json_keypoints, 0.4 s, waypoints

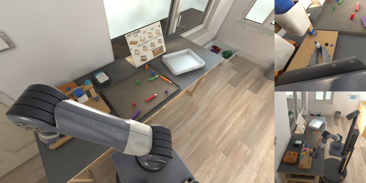R 455 230 103, 50 -65 -58, -79 -61 0, 16. Base. Camera 4 117 784, 51 -31 -80, -52 -86 0
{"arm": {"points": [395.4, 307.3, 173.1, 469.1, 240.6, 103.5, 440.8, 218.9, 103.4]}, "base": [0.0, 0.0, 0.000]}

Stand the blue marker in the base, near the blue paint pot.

{"arm": {"points": [395.5, 307.2, 162.5, 465.8, 238.0, 92.7, 444.0, 221.4, 92.7]}, "base": [0.1, -0.2, 0.000]}
